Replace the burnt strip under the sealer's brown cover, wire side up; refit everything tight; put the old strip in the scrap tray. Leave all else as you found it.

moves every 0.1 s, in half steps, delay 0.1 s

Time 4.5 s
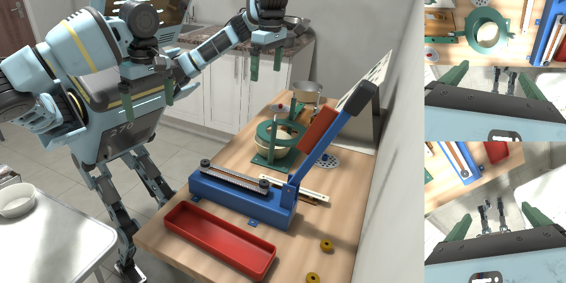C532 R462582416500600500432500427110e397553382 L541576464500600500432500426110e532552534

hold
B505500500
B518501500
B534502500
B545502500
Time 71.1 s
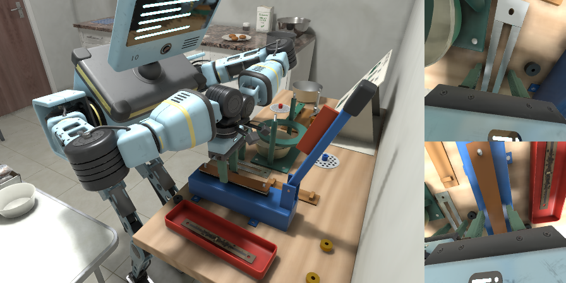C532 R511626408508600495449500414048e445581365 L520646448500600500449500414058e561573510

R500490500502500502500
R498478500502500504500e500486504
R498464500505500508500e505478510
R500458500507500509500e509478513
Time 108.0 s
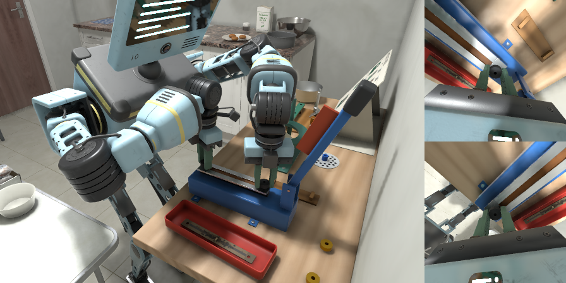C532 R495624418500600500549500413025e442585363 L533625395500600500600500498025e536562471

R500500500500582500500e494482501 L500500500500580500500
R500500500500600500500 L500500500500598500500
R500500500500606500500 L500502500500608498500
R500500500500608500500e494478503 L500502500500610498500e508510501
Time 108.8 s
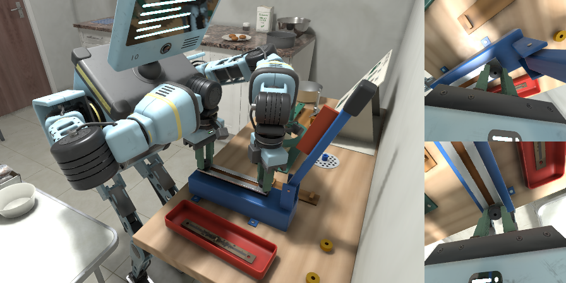C532 R495624418500600500417500445025e440576364 L533625395500600501505501400025e541570471

R500500500500610500500 L502502500498610500500
R500500500500610500500e492474505 L502502500498610500500e506510501
R500500500500610500500 L502502500498610500500
R500500500500610500500 L502502500498610500500
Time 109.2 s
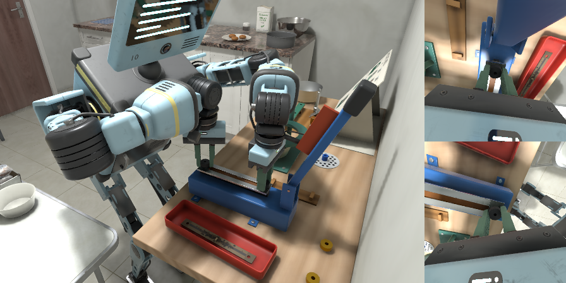C532 R495624418500600500401500515025e439572364 L533625395500600501437501423025e542572471

R500500500500604500500e493474507 L500502500498604500500
R500500500500592500500 L500502498498592500500
R500500500500566500500 L500502498498566500500
R500500500500530500500 L500502498498530500500
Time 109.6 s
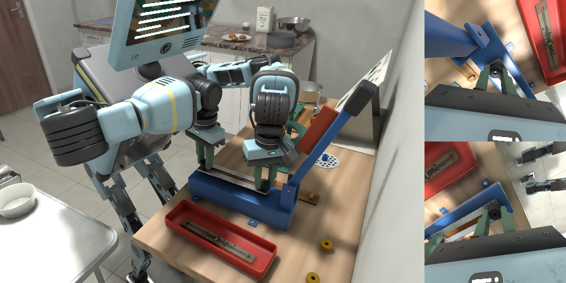C532 R495624418500600500445500583025e437567366 L533625395500600501400500495025e543575471

R500500500500508500500
hold
hold
R500500500500500500511 L500502500498500502511
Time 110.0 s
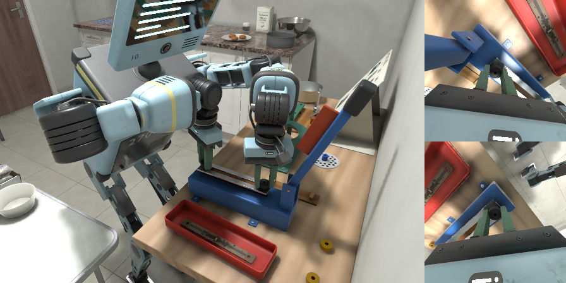C532 R495624418500600500451500587025e437566366 L533625395500600501400500502025e543575471

hold
hold
hold
R500500500500480500500 L500500498500482500500
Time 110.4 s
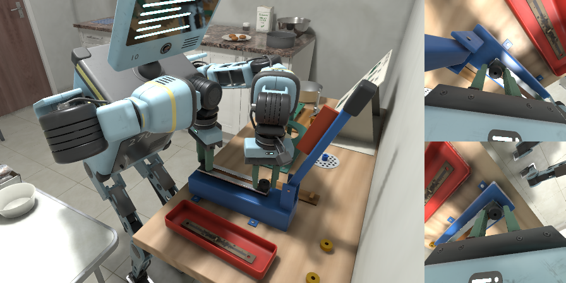C532 R495624418500600500451500587036e437566366 L533625395499600500400499502036e543575471

R500500500500448500500 L500500498500448500500
R500500498500420500500e504514496 L500498500500420500500e494484503
R500498500500400500500 L500498500500402500500
R500498500500392500500 L500498500500392500500
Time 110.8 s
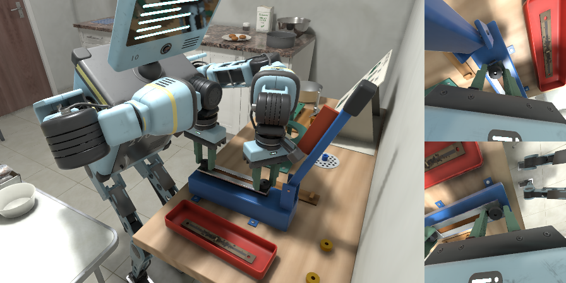C532 R495624418500600500412500548036e438570365 L533625395500600500414500450036e542573471

R500500500500390500500e507526493 L500500500500390500500
R500502500500390500500 L500500500500390500500
R500500500500390500500e506522495 L500500500500390500500
R500500500500390500500 L500500500500390500500e492484501
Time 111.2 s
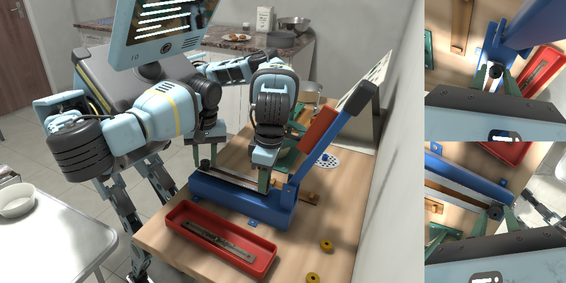C532 R495624418500600500405500467036e439576364 L533625395500600500480500402036e541570471

R500500500500390500500 L500500500500390502500
R500500500500390500500 L500498500500390502500
R500500500500390500500e506518499 L500500500500390500500e490480501
R500500500500390500500 L500500500500390500500
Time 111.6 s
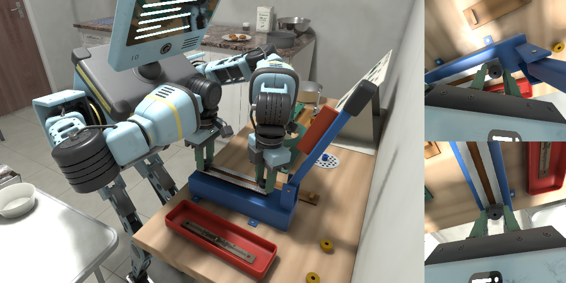C532 R495624418500600500461501408036e441581363 L533625395500600500559500420036e539567471

R500500500498390500500 L500500500500390500500
R500502500500396500500e506518499 L500500500500398500500
R500500500500408500500 L500498500500408500500
R500500500500436500500 L498500500500434500500
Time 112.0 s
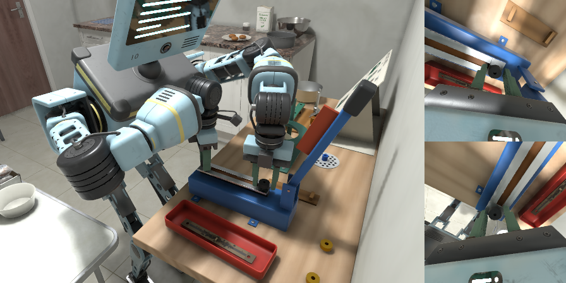C532 R495624418501600500537500407036e442585363 L533625395500600500599500484036e538563471

R500500500500470500500 L500502500500470500500
R500500500
hold
hold
R500500500500500500482 L500500500500500500482
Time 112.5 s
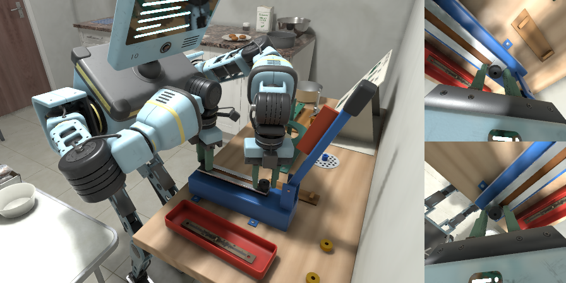C532 R495624418501600500549500413036e442585363 L533625395500600500600500497036e537563471

hold
hold
hold
R500500500498520500492 L500500500500520500492
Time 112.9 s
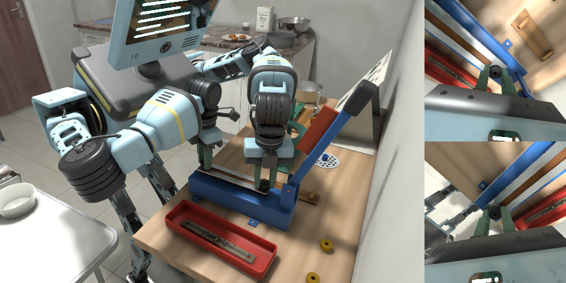C532 R495624418500600500549500413025e442585363 L533625395500600500600500497025e537563471

R500500500500552500500 L500500500500552500500
R500500500500580500500e496482500 L500500500500580500500e504510500
R500500500500598500500 L500500500500598500500
R500500500500608500500 L500500500500608500500
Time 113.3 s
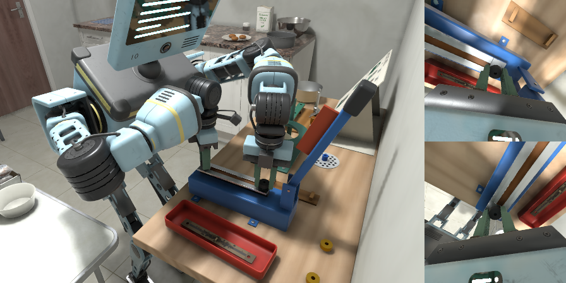C532 R495624418501600500506500400025e441583363 L533625395500600500589500454025e539565471

R500500500500610500500e494478503 L500500500500610500500
R500500500500610500500 L500500500500610500500e508514503
R500500500500610500500 L500500500500610500500
R500500500500610500500 L502500500500610500500
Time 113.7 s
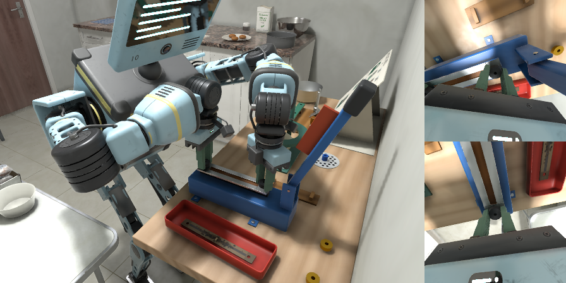C532 R495624418501600500430500428025e440578363 L533625395500600500526501403025e541569471

R500502500500610500500e494476505 L502498500498610500500
R500502500500596500500 L502498500498596500500
R500502498500566500500 L502498500498566500500
R500500500500486500500 L500500500500486500500
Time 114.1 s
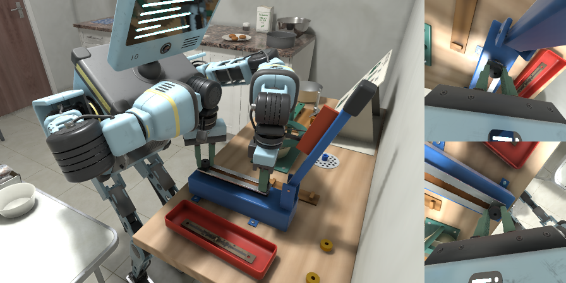C532 R495624418501600500401501488025e439574364 L533625395500600501459500409025e542571471

hold
hold
hold
hold
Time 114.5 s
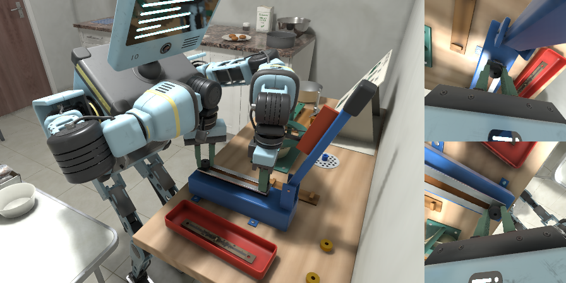C532 R495624418500600500402500483025e439575364 L533625395500600501464500407025e542572471

R500500500500534500500e496488502 L500500500500534500500
R500500500500568500500 L500500500500568500500
R500502500500582500500 L502500500500582500500
R500502500500580500500 L502500500500580500500e502504502
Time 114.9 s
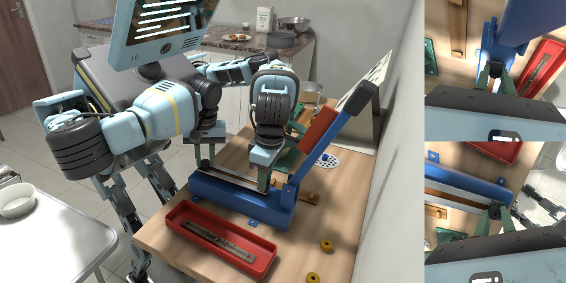C532 R495624418501600500401501514025e439572364 L533625395500600501437500422025e542573471

R500502500500552500500 L502500500500552500500
L502500500500520500500
R500502500500506500500
hold
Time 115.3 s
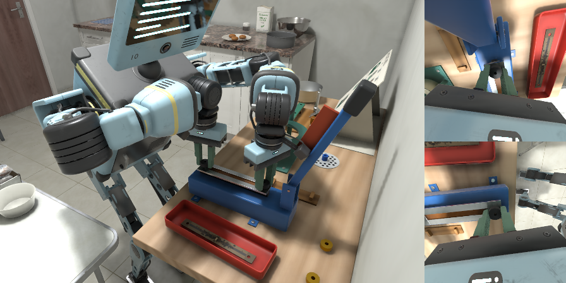C532 R495624418501600500409501541025e438571365 L533625395500600501418500443025e542573471

R500500500500500500500 L500500500500500500500
hold
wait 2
R500500500500500500520 L500500500500500500520
hold
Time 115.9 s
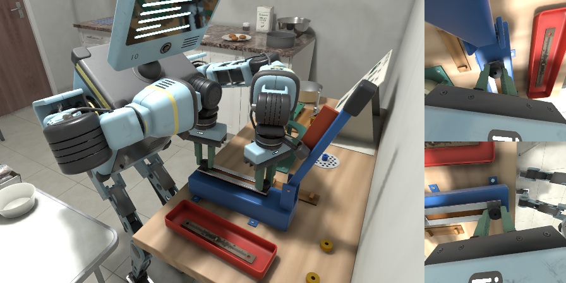C532 R495624418500600500409501542027e438571365 L533625395499600501417500444032e542573471

hold
hold
L500500500
R500494500500498500500 L500492500500498500500
R500484500500496500500 L500478500500496500500
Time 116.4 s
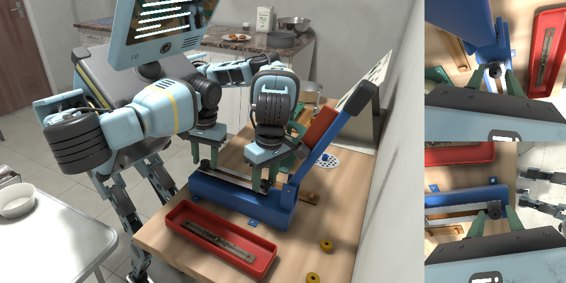C532 R495624418501600500409501542045e438571365 L533625395499600501417500444045e542573471

R498468498500488500500 L500458504500488500500
R496454498500478500500 L499444510500480500500
R483446491500472500500 L501440530500476500500
R468446483500470500500 L501446552500474500500
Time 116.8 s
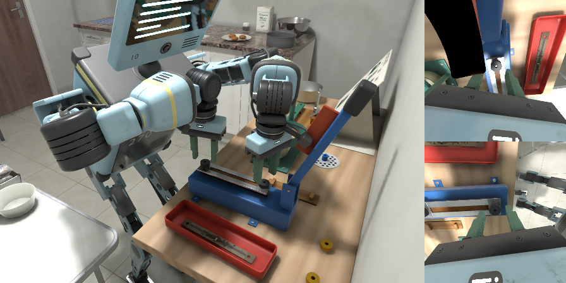C532 R494616417501600500405501530045e436568365 L533615397499600501424500435045e542567474

R456454478500468500500 L502452568500472500500
R449462472500466502500 L500456574500472500500
R447466470500468502500e450494480 L500462568500474500500e522468564
R449468472500470500500 L501470556500478500500
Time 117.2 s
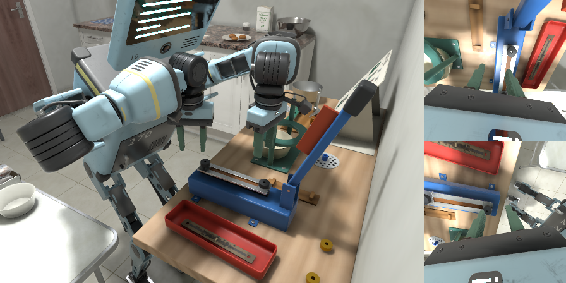C532 R484606412500600500400500506045e426567360 L533605411500600500440500420045e548560488

R456472476500474500500 L501478540500484500500
R462478479500478502500 L500486526500490500500
R475484484500484502500 L501494512
R483490491500490502500 L500498504502498500500
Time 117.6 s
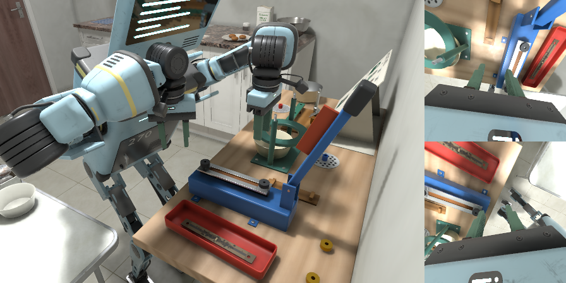C532 R475600407501600500401501487045e418567357 L533600419500600499449499414045e550558494

R490494495
R498498498500498500500
hold
hold
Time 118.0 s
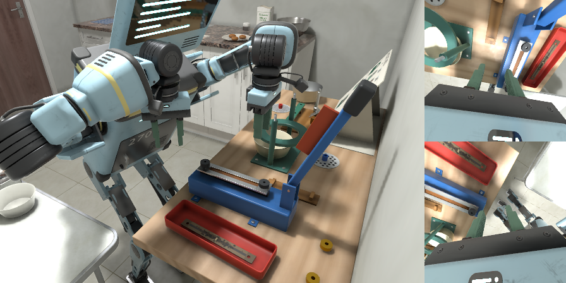C532 R473599406500600500401500483045e417568357 L533600420500600500449500414045e550558494

R500500500
hold
hold
hold
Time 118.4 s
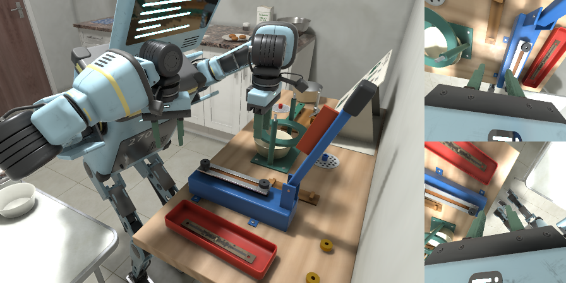C532 R473599406500600500401500483045e417568357 L533600420500600500449500414045e549558494

hold
hold
hold
hold
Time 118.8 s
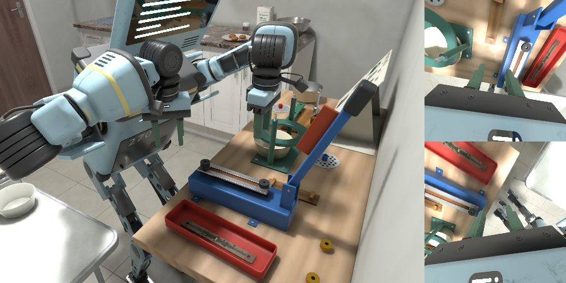C532 R473599406500600500401500483045e417568357 L533600420500600500449500414045e550558494

done
